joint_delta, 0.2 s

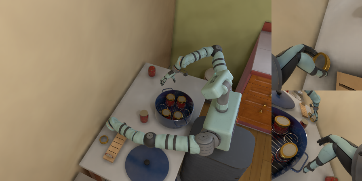R joints 82 89 -58 126 110 -66 38, 457 -207 1040, 0 0 -100, 76 65 0, 81, tips 12 -10 103, 18 89 104, 3 90 106. L joints 83 36 -72 31 128 -59 -26, 718 206 869, 0 0 -100, -73 68 0, 58, tips 13 -3 105, 18 -74 106, 3 -73 105. Torso joints 217. Base. Camera 105 937 2345, 32 -57 -76, -90 -44 -4

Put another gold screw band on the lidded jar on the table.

R500501500501500500500500t500500501i500499500m500500500 L546569443613519496577485t501475498i499517499m500509499 B500500500
